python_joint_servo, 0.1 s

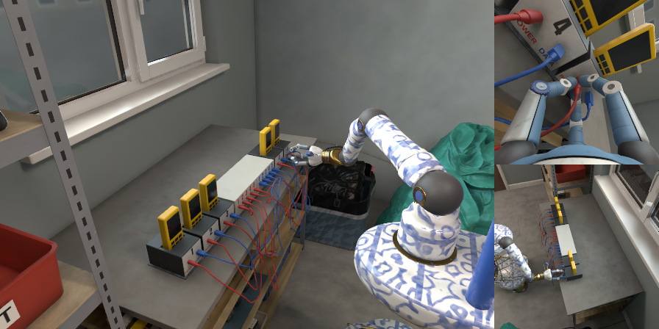R joints 50 72 -9 72 119 69 -84, 618 -448 806, 99 2 -14, 9 -87 49, 4, tips 0 -8 144, 10 6 146, -10 4 146. Torso joints 452. Base. Camera 132 868 1501, 42 -78 -47, -89 -46 -4
arm.servo_j([0.877, 1.264, -0.157, 1.259, 2.081, 1.210, -1.466])
arm.gripper.move(0.004)
arm.move_thumb(0.000, -0.008, 0.144)
arm.move_index(0.010, 0.006, 0.146)
arm.move_middle(-0.010, 0.004, 0.146)
torso.move(0.452)
base.move(0.000, 0.000, 0.000)

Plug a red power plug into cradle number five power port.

arm.servo_j([0.867, 1.277, -0.153, 1.229, 2.082, 1.196, -1.453])
arm.gripper.move(0.035)
arm.move_thumb(0.000, 0.017, 0.126)
arm.move_index(-0.025, -0.015, 0.114)
arm.move_middle(0.026, -0.015, 0.113)
